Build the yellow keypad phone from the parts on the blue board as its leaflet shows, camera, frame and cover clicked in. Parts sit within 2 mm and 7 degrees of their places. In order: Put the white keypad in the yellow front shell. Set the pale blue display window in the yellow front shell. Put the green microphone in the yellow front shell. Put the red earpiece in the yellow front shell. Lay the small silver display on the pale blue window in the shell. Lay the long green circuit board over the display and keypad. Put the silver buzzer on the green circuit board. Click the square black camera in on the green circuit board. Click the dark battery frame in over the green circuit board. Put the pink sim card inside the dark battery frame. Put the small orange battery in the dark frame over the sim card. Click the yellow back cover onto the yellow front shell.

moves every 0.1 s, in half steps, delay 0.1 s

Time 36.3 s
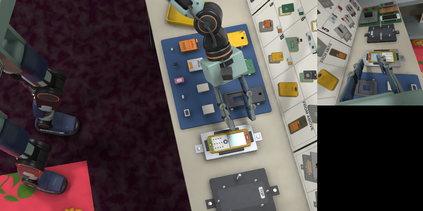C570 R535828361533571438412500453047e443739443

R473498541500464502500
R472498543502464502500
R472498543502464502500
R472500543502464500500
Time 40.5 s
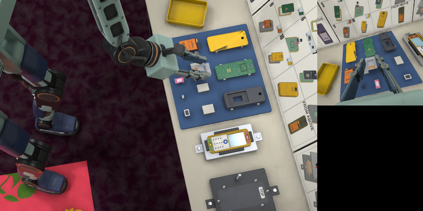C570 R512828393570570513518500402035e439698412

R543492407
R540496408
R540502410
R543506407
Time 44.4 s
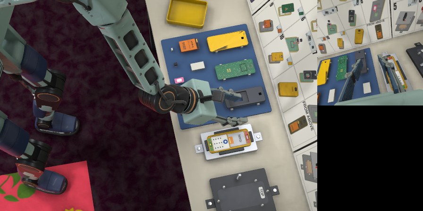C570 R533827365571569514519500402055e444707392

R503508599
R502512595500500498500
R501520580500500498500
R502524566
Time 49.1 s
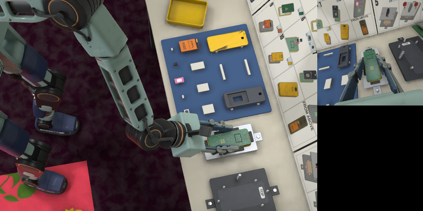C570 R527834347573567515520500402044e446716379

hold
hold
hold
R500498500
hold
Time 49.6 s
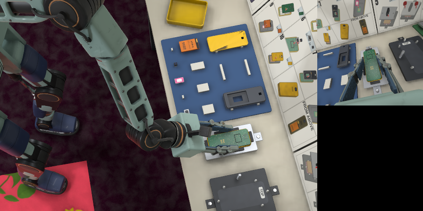C570 R527834347573567515520500402044e446716379

hold
hold
R500502498
hold
R500500500
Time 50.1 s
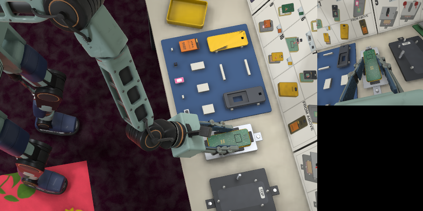C570 R527834347573567515520500402044e446716379

hold
hold
R500500500500500498510
R500500500500500498506
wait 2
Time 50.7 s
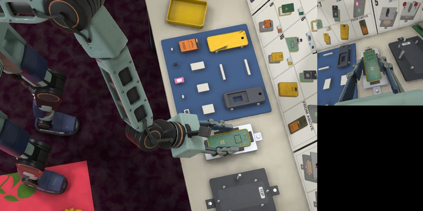C570 R527834347574566515520500402050e446716379

hold
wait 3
R492486507500500502481
R481474514499500504500
R458472532499500506500
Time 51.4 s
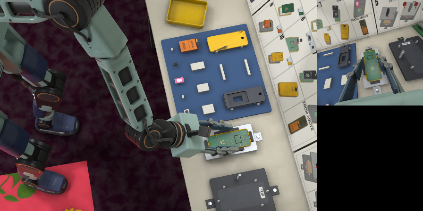C570 R526833347573566515520500402048e446715380

R436482550498500510500
R423492561497500512500
R421500563497500514500
R428510556499500512500
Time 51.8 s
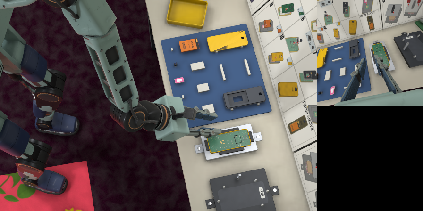C570 R514829357569571513519500402031e442704387

R441516546500500510500
R460520532498500508500
R477518520499500506500
R490512508
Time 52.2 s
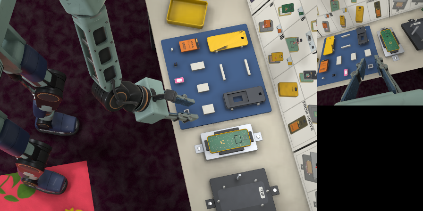C570 R501831367564576512519500402031e440699395

R495506503
hold
R500500500
hold
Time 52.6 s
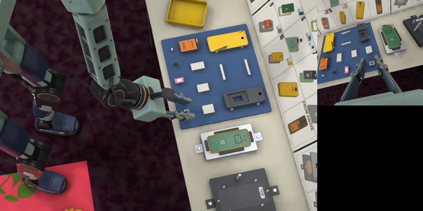C570 R500833368563577512519500402031e441700395

hold
R502506498
R503514497
R503516497
R502510498500500498500
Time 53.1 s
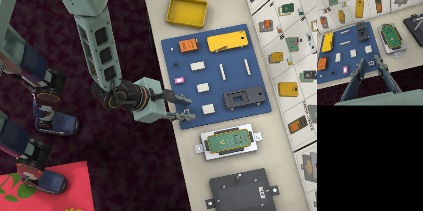C570 R500835367563577512519500402031e442701395

R500506500
hold
R500500500
R500498500500500500486
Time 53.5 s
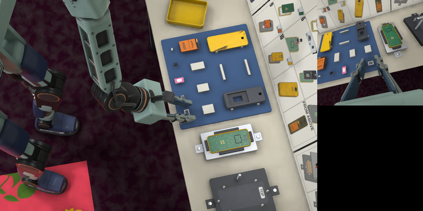C570 R500836367564576512519500402031e443703394

hold
R500500500
hold
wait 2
R502488498
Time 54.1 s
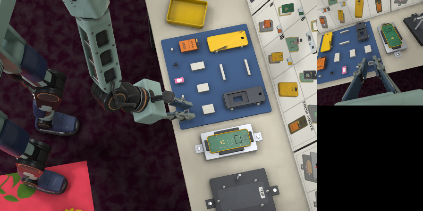C570 R500836367564576512519500402020e443703394

R507474495
R526464483
R550466470
R570474460
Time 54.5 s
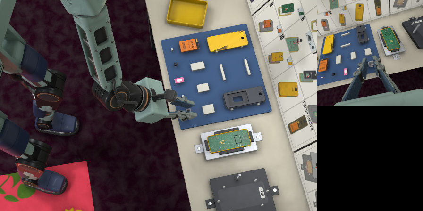C570 R501832367564576512519500402020e441700394

R580484454
R582494450
R585500449
R573510456
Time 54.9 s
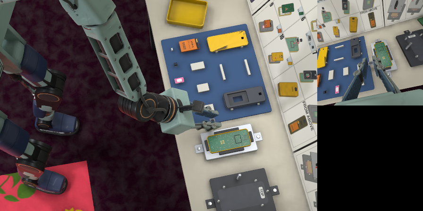C570 R519827356563576513519500402020e442703387

R559514466
R540518478
R523518487
R510514494
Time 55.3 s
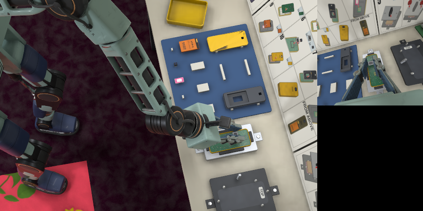C570 R532830349563577513519501402020e445712382

R502510498
R500508502
R500506502
R500504500
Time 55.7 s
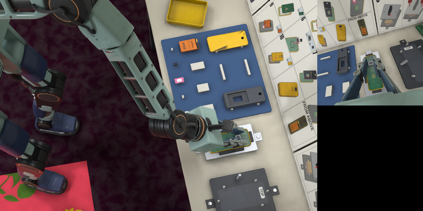C570 R534832348563576513519501402020e446715382

hold
hold
hold
R500502502
R500504502
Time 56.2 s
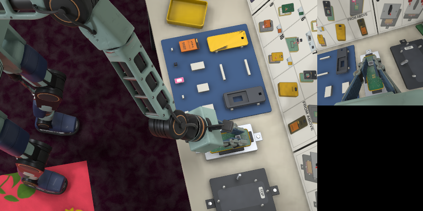C570 R534833348564576513519500402020e447715382

R500504502
hold
R500502500
hold
